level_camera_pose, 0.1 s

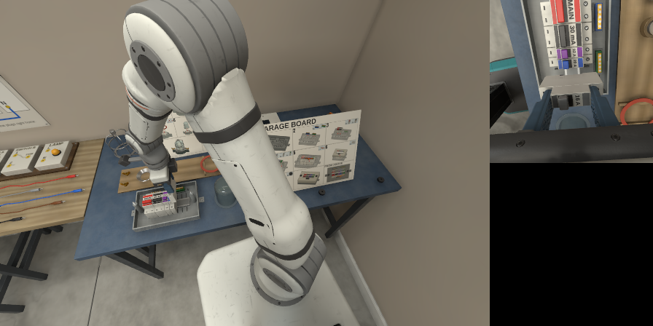R -256 600 366, 0 100 0, -22 0 98, 44. Base. Head -19 53. Camera 758, 0 80 60, 100 0 0
R436650341500600500478500598044 B500500500 E500500

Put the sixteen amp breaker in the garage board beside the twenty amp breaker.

R436655341500600500478500598033
